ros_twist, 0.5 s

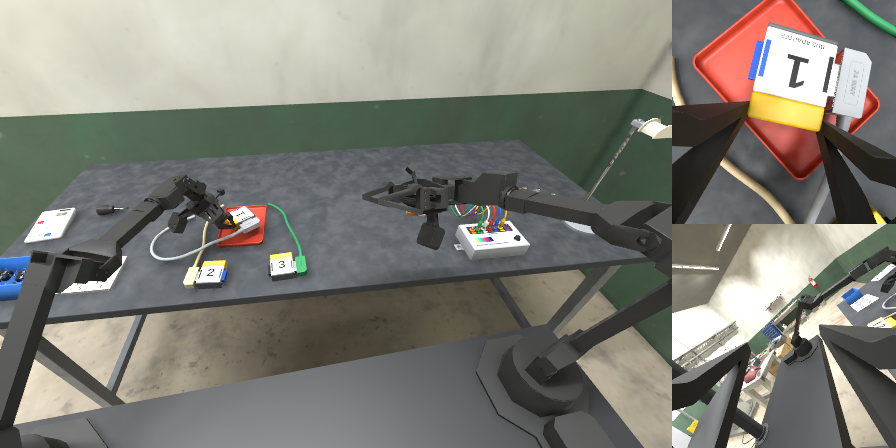R 312 -174 326, -14 99 10, 86 17 -48, 66. L 646 183 51, 27 -36 -90, -86 -50 -6, 61. Camera -124 -16 665, 74 -14 -66, -19 -98 0

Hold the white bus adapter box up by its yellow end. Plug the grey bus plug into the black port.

right_twist: {linear: {x: 0.000, y: 0.000, z: 0.000}, angular: {x: 0.00, y: 0.00, z: 0.00}}
right_gripper: {position: 0.066}
left_twist: {linear: {x: 0.001, y: 0.004, z: -0.026}, angular: {x: 0.00, y: 0.00, z: 0.00}}
left_gripper: {position: 0.056}
